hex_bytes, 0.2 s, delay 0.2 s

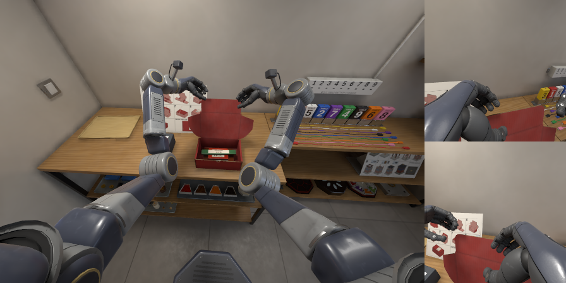R 122 329 557, -71 69 15, 6 -16 99, 36, tips 15 22 124, 21 72 125, 4 72 125, -12 72 122, -27 75 109. L -37 324 615, 75 66 5, -7 16 -98, 36, tips 15 -21 124, 21 -72 125, 4 -73 125, -13 -73 121, -27 -75 110. Base. Head 4 46. Camera 1474, 0 72 69, 100 0 0

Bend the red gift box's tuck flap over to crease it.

7D79BD82C8018077F2A088008008008008008008008008008008008008008008007FC7D2803800800800A08800800800800800800800800800800800800800800800800800800800800
